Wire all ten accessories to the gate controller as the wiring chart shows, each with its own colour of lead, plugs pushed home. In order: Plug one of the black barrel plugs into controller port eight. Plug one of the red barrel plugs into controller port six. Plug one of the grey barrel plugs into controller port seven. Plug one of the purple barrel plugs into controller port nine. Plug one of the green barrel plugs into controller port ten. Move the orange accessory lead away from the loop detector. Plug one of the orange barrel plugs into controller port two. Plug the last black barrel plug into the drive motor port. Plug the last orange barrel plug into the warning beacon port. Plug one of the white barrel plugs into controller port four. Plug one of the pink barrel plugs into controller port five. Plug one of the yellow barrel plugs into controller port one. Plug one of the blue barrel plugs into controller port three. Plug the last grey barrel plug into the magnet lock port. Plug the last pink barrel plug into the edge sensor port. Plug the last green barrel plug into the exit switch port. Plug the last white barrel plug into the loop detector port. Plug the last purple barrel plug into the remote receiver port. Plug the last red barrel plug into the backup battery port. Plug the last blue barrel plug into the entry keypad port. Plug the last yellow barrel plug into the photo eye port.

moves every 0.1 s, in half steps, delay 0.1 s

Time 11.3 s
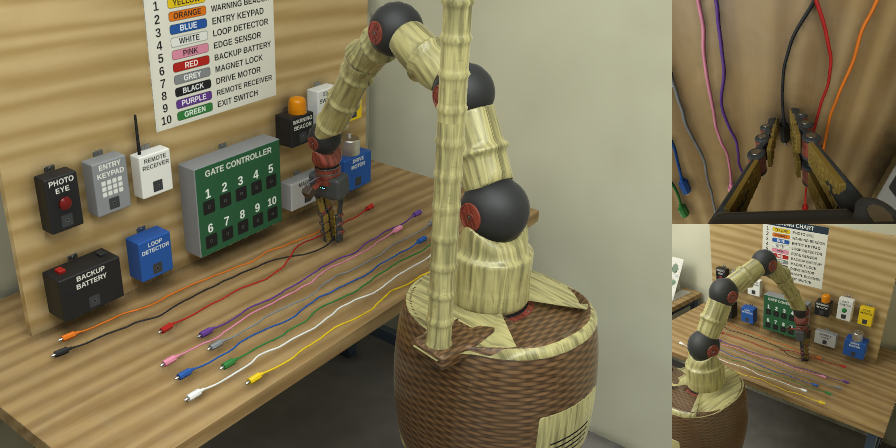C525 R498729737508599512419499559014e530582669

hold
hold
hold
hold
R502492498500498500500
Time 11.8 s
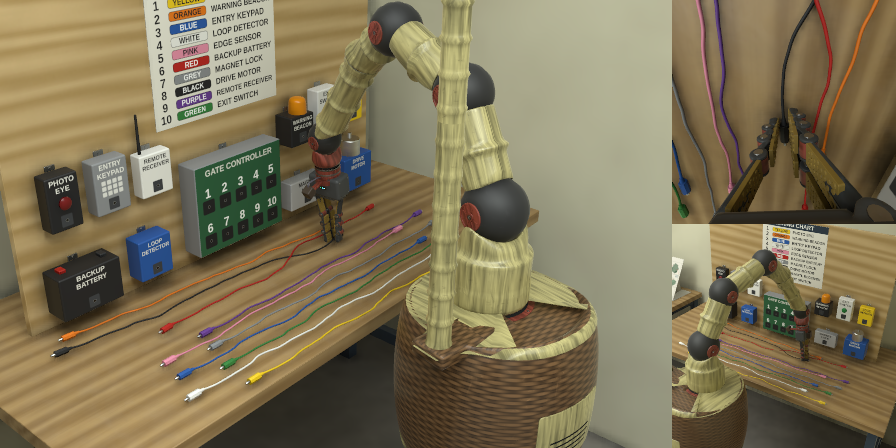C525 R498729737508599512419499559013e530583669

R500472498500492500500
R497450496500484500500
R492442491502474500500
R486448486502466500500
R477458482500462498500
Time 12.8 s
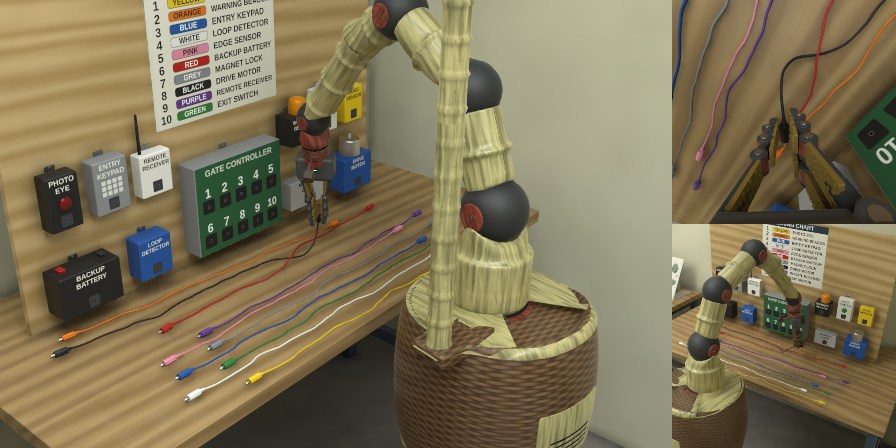C525 R487713729502599517401500511012e531572658

R460490468500462502500
R461490470500462502500
R461492470500462502500
R461492470500464500500
R460492468500464500500
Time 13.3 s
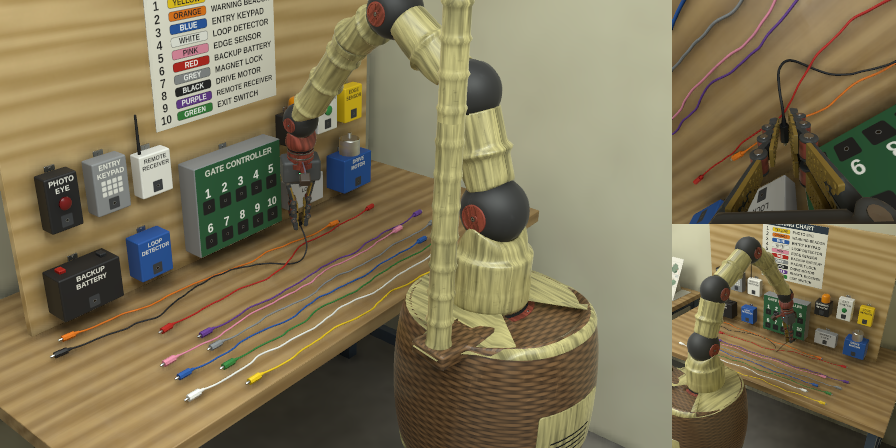C525 R475711721496598517403500475012e529570653

R460492468500462502500
R460492468500462502500
R461492470500462502500
R459492472500462502500
R458496477500464502500
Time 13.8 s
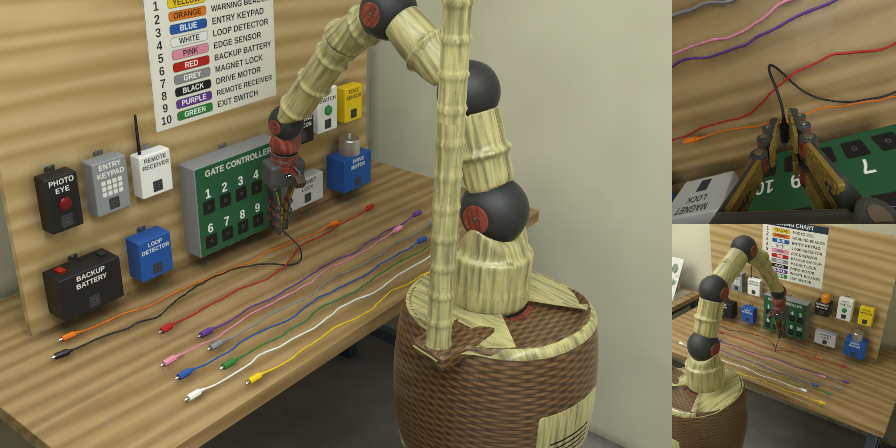C525 R463710712490598515418501443012e525569649

R457500485500466502500
R457506497500472500500
R463510508498482500500
R470512515500490502500
R486506510
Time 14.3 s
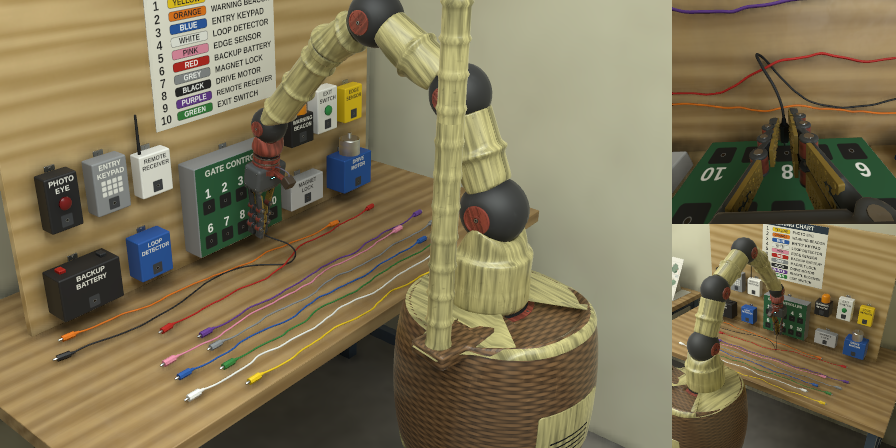C525 R451712711487598512435501424012e520573650

hold
hold
hold
hold
hold
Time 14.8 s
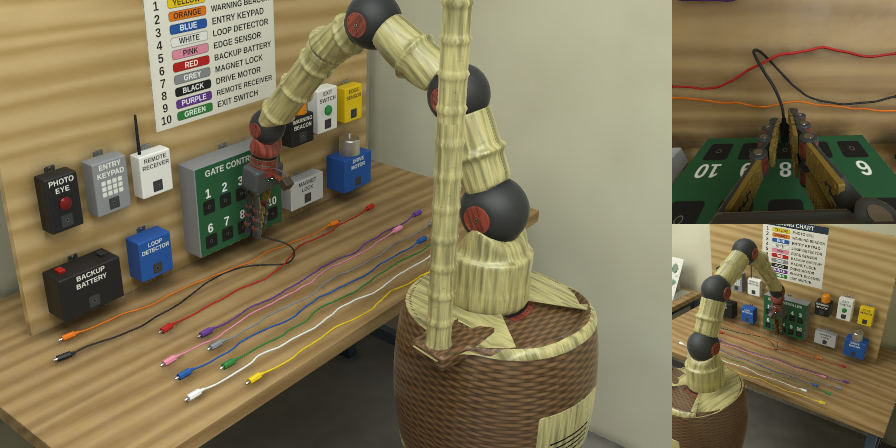C525 R450713712486598513435501424012e518574651

R500496502
R498492502498500502500
R496492503
R495494505
R495496507
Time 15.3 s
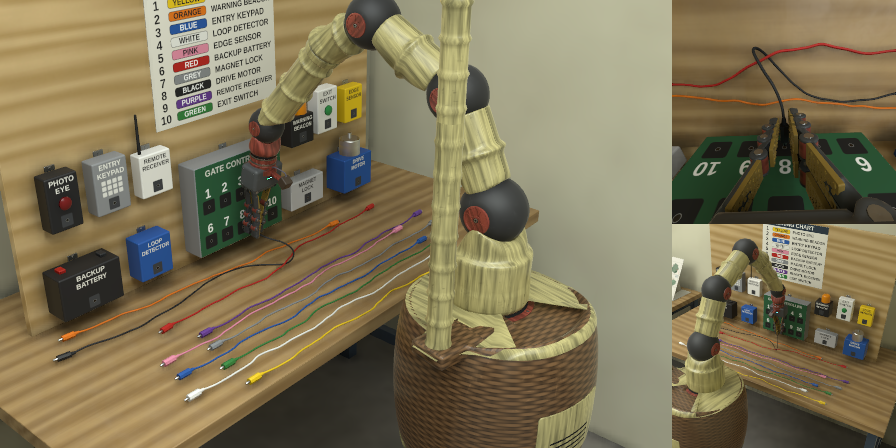C525 R449712713485598512435500424012e518574651

R493496507
R495496507
R493494507
R491494510
R488492512
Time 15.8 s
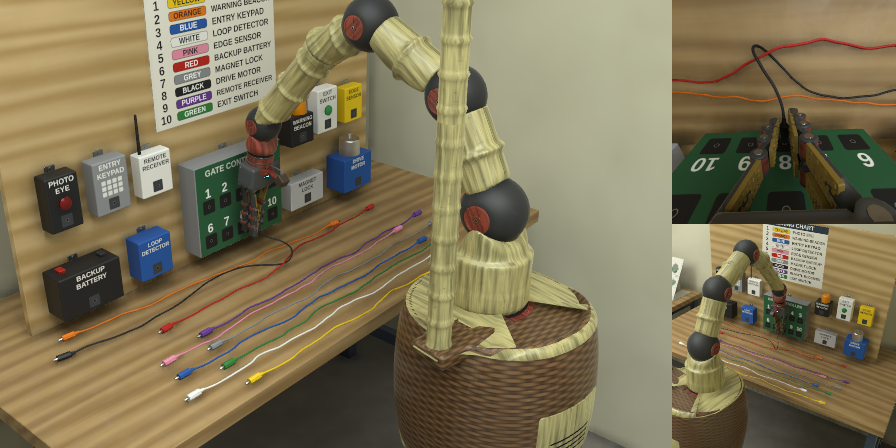C525 R448712714486598511435500424013e517576652

R486492512
R484492515
hold
hold
R495494507
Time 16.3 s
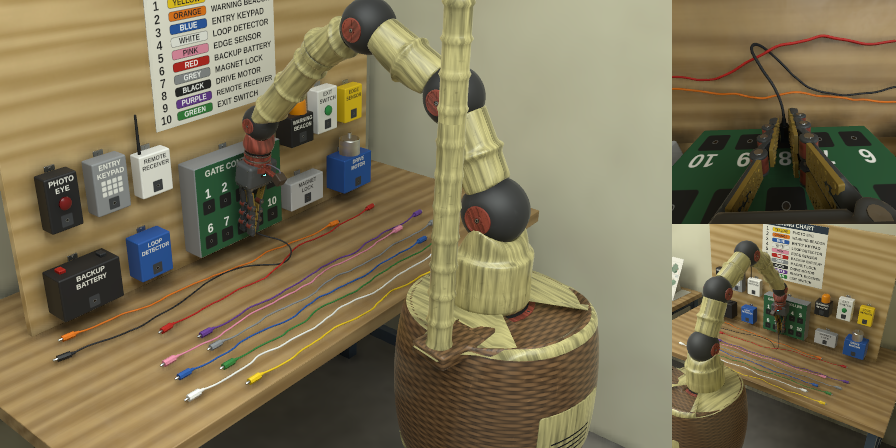C525 R446712715487599511435500424013e516577653

R498494502
R500496500
R504496497
hold
hold
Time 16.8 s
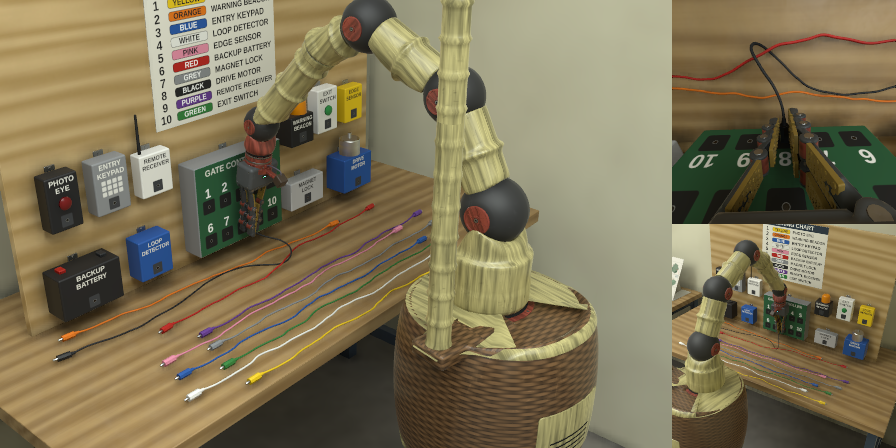C525 R447712715485598512435500424013e516577653

R506496497
hold
hold
R506496497500500500510
hold
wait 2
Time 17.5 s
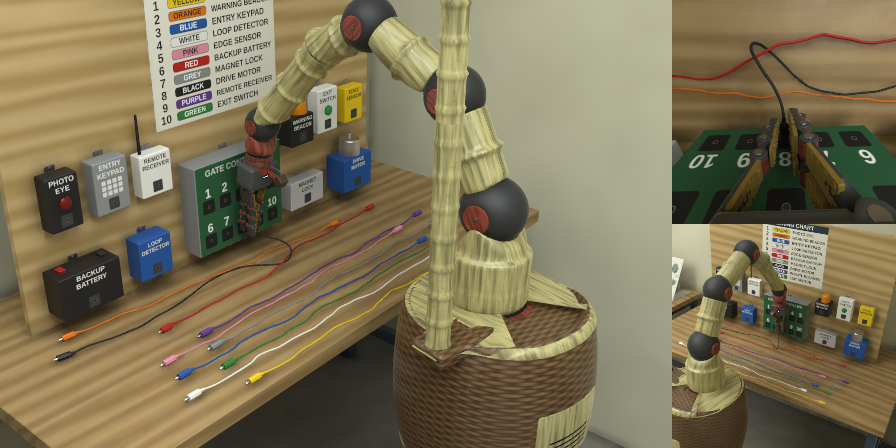C525 R447712715485598512435500424013e517576652

hold
R502496500
R511488494500502500500
R528472485500506500500
R548458486500514500500
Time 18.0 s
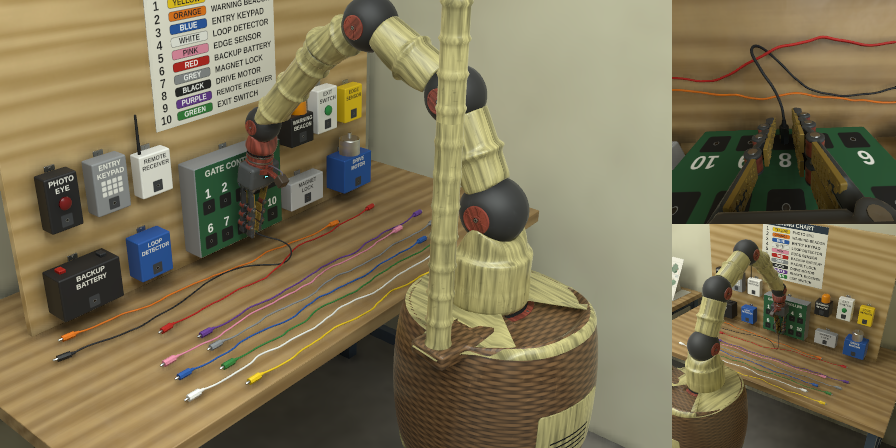C525 R448712714485598512435500424023e518575652

R566454497500526500500
R572464519498534498500
R570478541498536498500
R564490556498536498500
R559496561500536498500
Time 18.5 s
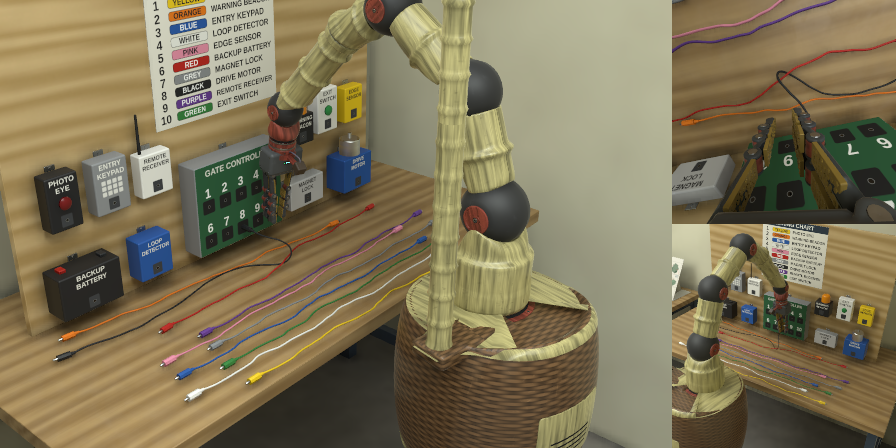C525 R464702716488598515419499442023e528567648

R557496564500536498500
R557496564500536498500
R555496566500538498500
R555498564500538498500
R555498564500536500500
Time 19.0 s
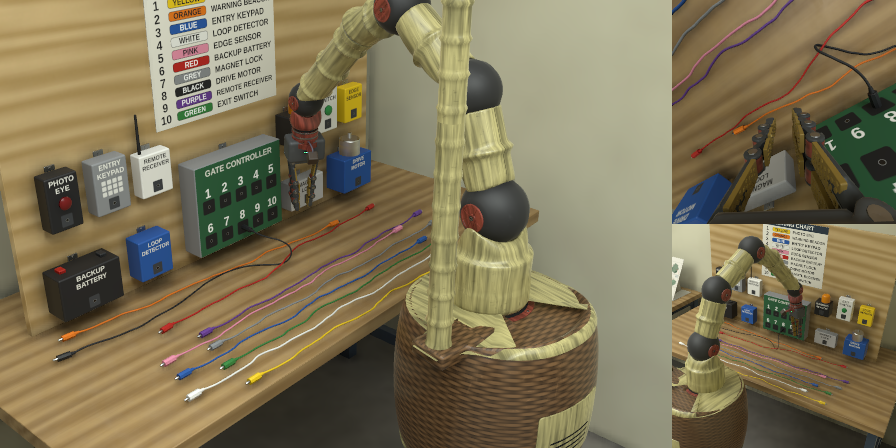C525 R479702734495599516404499473023e532569656

R555498564500536500500
R555496564500536500521
R555496564500536500500
R555498564500536500500
R555498564500536498500
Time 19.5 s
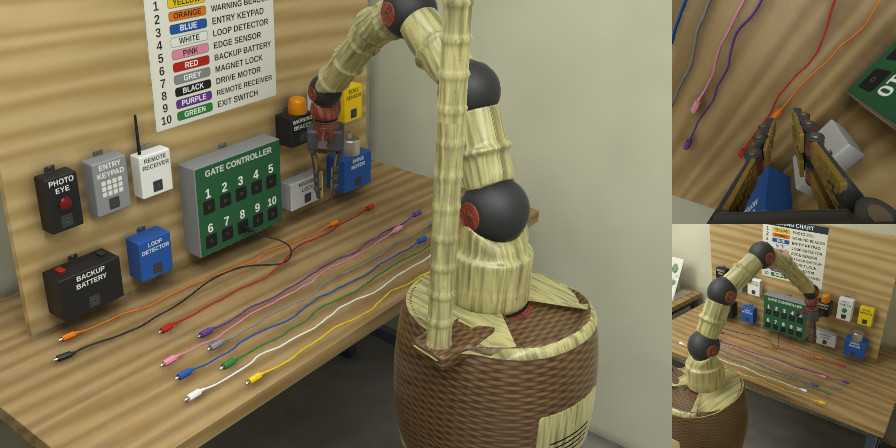C525 R494702752500599516400499508023e537573666

R555498564500536498500
R553498564502536500500
R553498562502536500500
R555498562500534500500
R553504562500530500500
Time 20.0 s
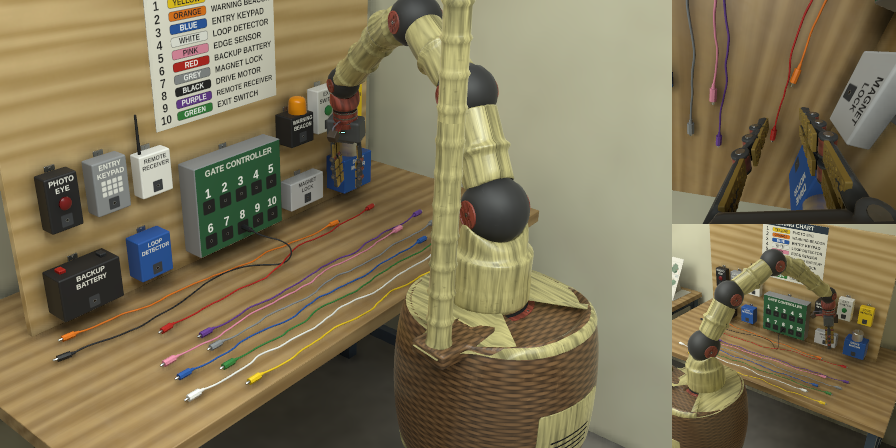C525 R509703769505599514409499541044e541580676

R550512559500524500500
R540520544502516500500
R525522528502508500500
R512518510
hold
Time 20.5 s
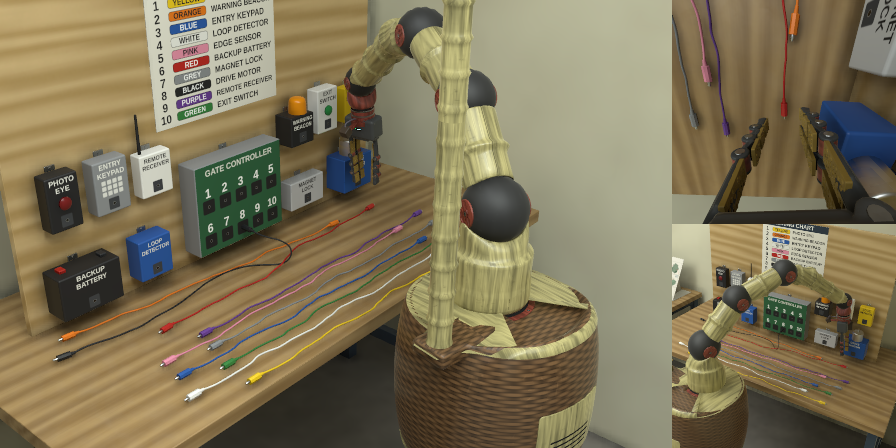C525 R521708783507599511419499558044e545589686

R500498498
hold
hold
hold
R499496496
R497496494
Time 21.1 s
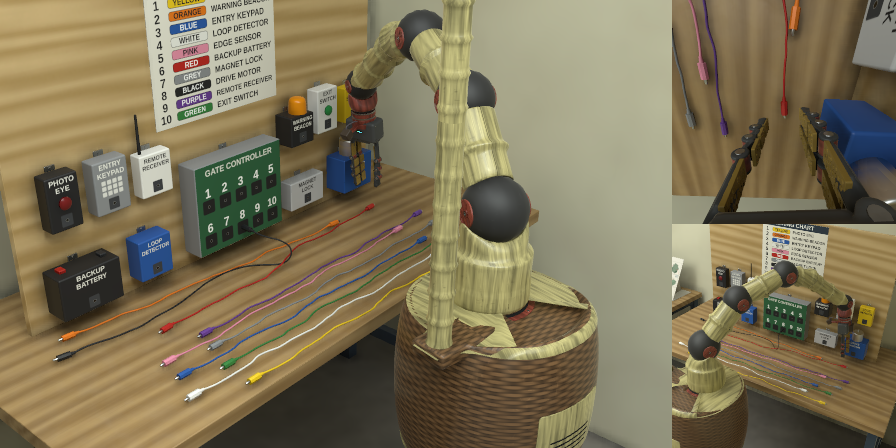C525 R521709784508599512418499558044e545590687

hold
R499496496
hold
hold
R501518496500502500479
R499540496500504500500
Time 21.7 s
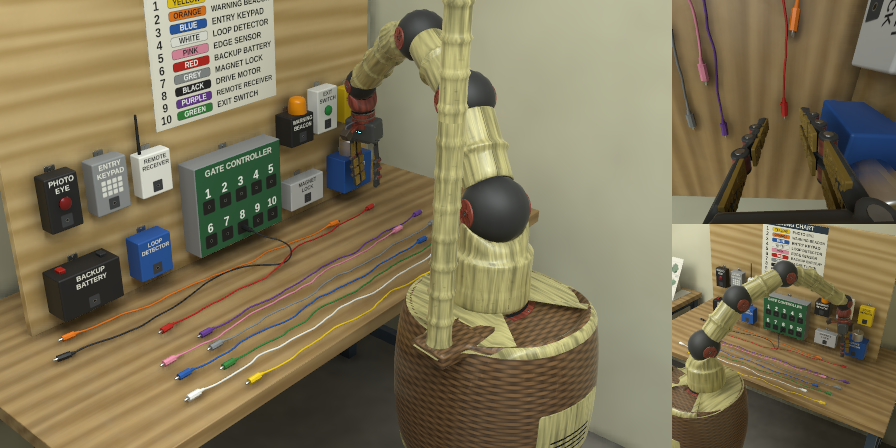C525 R521709784508599512418499558044e545590687

R499560496500504500500
R500560498502504500500
R501556496
R499542496
R499528496
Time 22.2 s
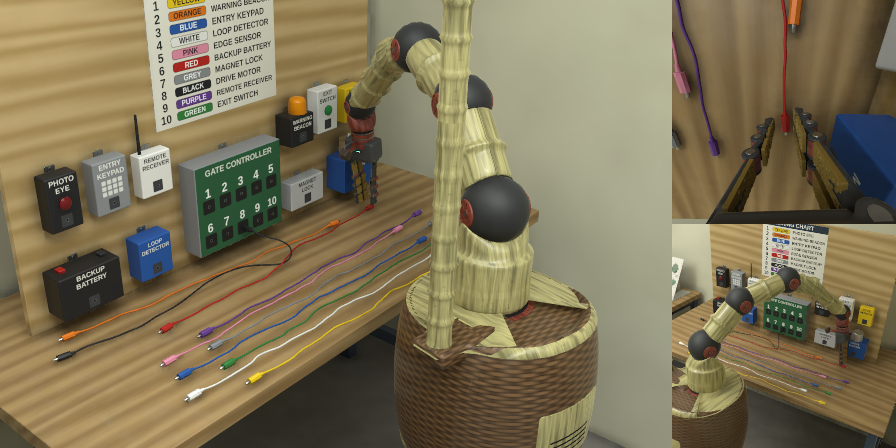C525 R521724783508599512420500561023e543598691

R500516498
R500506498
hold
hold
R499498496500500500477
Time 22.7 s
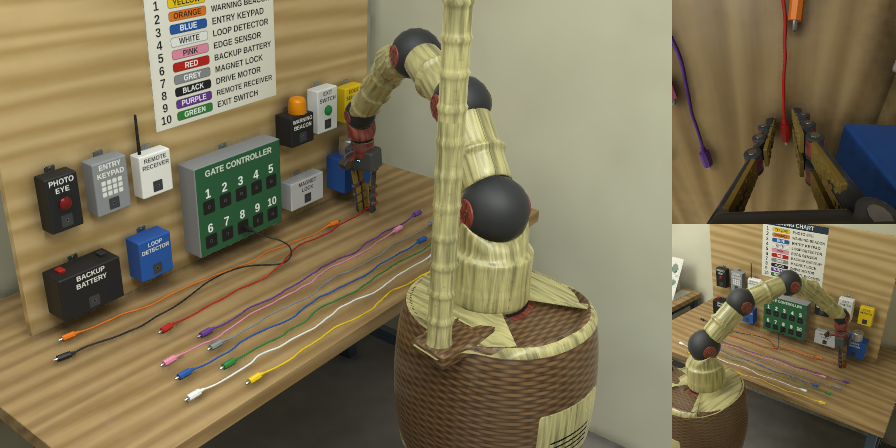C525 R521729783508599512420499561023e543601692

hold
hold
hold
hold
hold
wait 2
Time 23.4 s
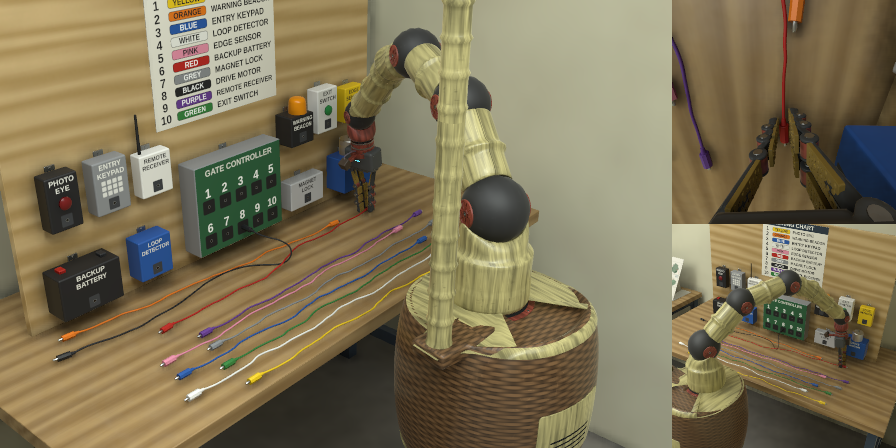C525 R521729783508599512420499561013e543601692

hold
hold
R499482494500498500500
R496456488500496500500
R487438472500490500500
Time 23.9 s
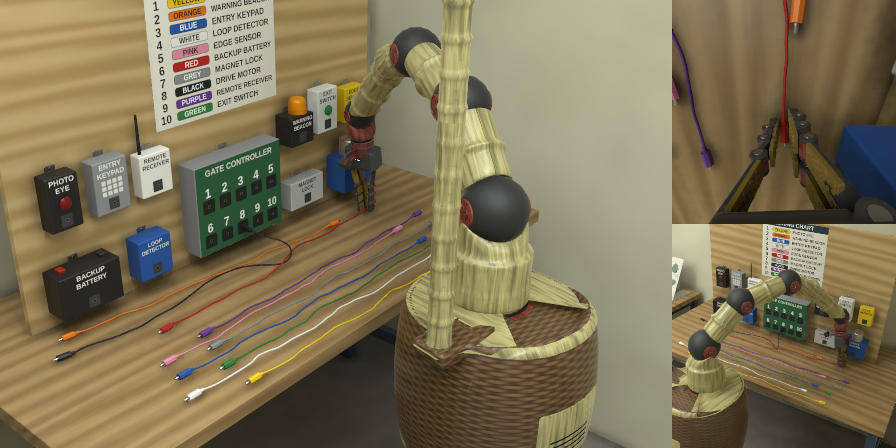C525 R521727783508599512420499560012e543600692

R477434445500480500500
R469448422502472498500
R461462413502466498500
R457476412500464500500
R453484412498466500500
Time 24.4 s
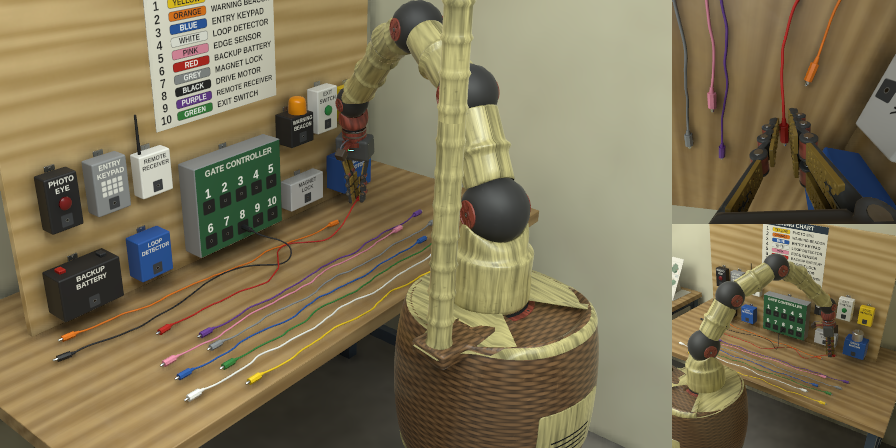C525 R513714765506599516408499539012e542584679

R449486413498466500500
R447488413500464500500
R445490414500464500500
R444492416500464500500
R440492421500464500500
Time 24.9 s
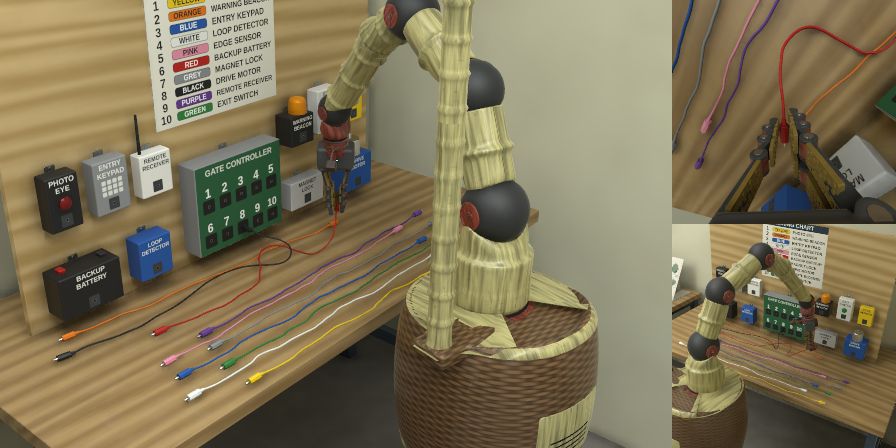C525 R498712742501598518400499507012e538574664

R438494421500466500500
R437494423500466502500
R437492425500464502500
R435492426500464502500
R433494426500464502500
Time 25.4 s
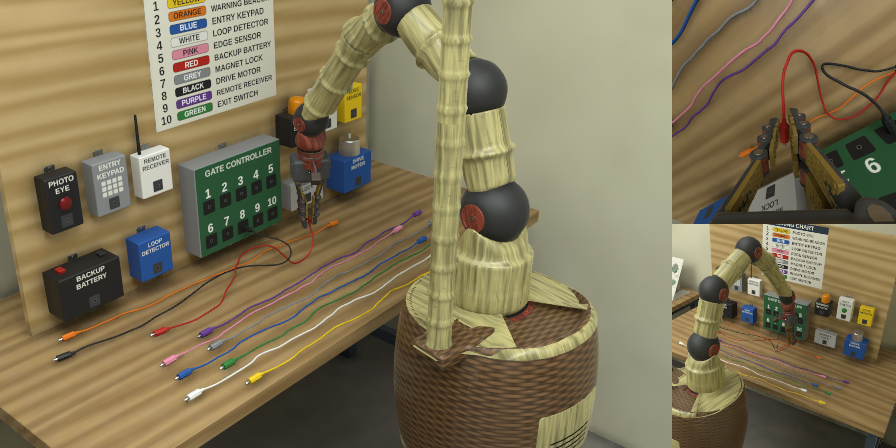C525 R480711721495598519404500473012e532569652

R431494428498464502500
R430494430498466502500
R426494433500466502500
R425494435500464502500
R421494440500464502500
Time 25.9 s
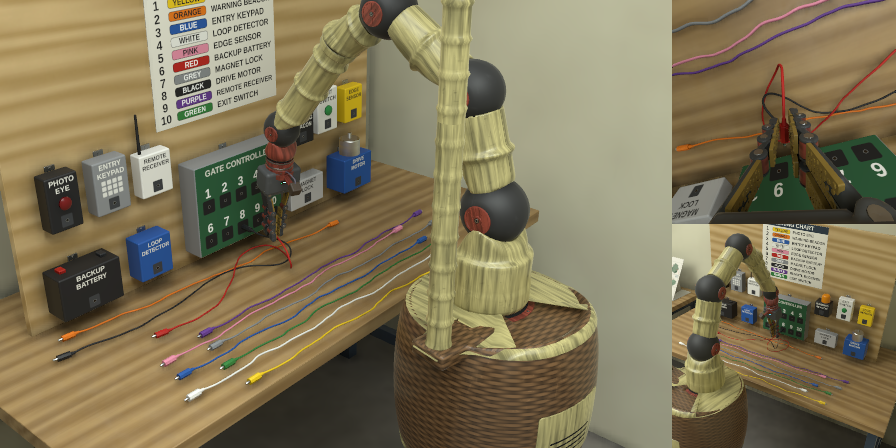C525 R459710702489598517418500443012e525568643

R418494445498466502500
R420498456498472502500
R425504474500482502500
R436508492500490502500
R454510506
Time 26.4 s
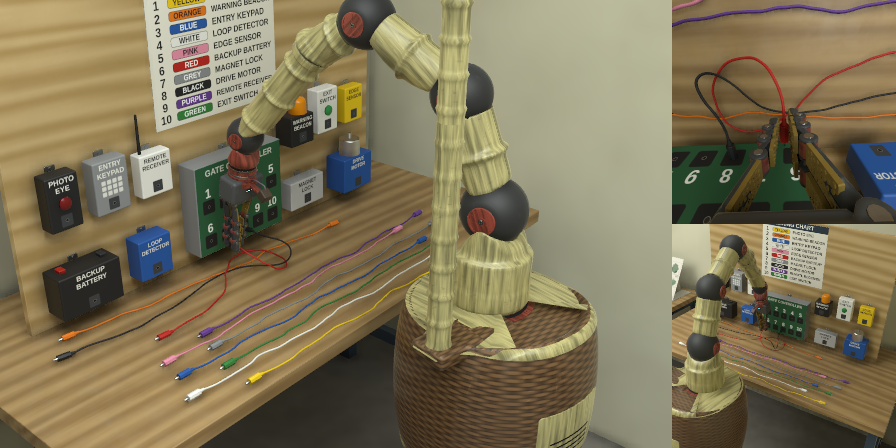C525 R437711691485598514434501425012e515571639

R475508508498498502500
R491500506
hold
hold
hold
